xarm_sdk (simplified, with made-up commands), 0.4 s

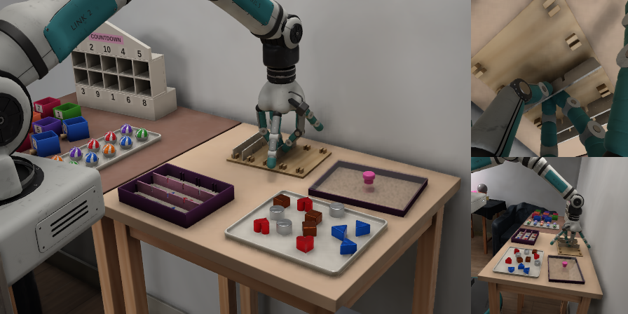R 723 -136 31, 1 0 -100, 10 100 0, 2, tips 0 -8 146, 106 -34 135, 6 7 147, -6 7 147, -108 -35 134. Camera -480 -670 613, 80 43 -42, 46 -89 -4
arm.set_servo_cartesian([722.9, -136.3, 31.4, 179.8, 0.3, 174.5])
arm.set_gripper_position(11)
arm.move_thumb(0.0, -7.7, 145.8)
arm.move_index(105.5, -34.1, 135.4)
arm.move_middle(6.5, 7.0, 147.5)
arm.move_ring(-6.4, 7.5, 147.1)
arm.move_little(-107.9, -35.1, 133.8)

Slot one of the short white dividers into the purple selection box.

arm.set_servo_cartesian([722.5, -136.3, 38.3, 179.8, 0.3, 174.5])
arm.set_gripper_position(0)
arm.move_thumb(0.0, -5.1, 144.4)
arm.move_index(101.5, -33.1, 137.4)
arm.move_middle(2.3, 3.2, 144.4)
arm.move_ring(-2.9, 4.7, 144.7)
arm.move_little(-106.7, -34.9, 135.0)
